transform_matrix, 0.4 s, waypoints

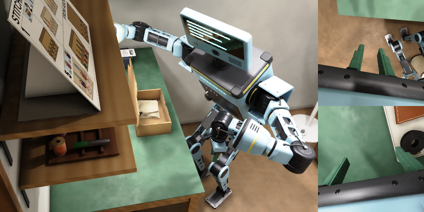R 487 -544 130, 6 6 -100, 70 -72 0, 102. L 411 245 113, 0 0 -100, -60 -80 0, 30. Base. Camera 1229 753 1255, -50 -53 -68, -76 65 5
right matrix: 0.716 0.696 0.061 0.487 0.694 -0.718 0.056 -0.544 0.083 0.002 -0.997 0.130; gripper: 0.102
left matrix: 0.801 -0.598 -0.003 0.411 -0.598 -0.801 -0.002 0.245 -0.002 0.003 -1.000 0.113; gripper: 0.030
base: 0.000 0.000 0.000

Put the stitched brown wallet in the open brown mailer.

right matrix: 0.694 0.717 0.066 0.618 0.715 -0.697 0.045 -0.582 0.078 0.016 -0.997 0.095
left matrix: 0.801 -0.598 -0.004 0.411 -0.598 -0.801 -0.002 0.245 -0.002 0.004 -1.000 0.113
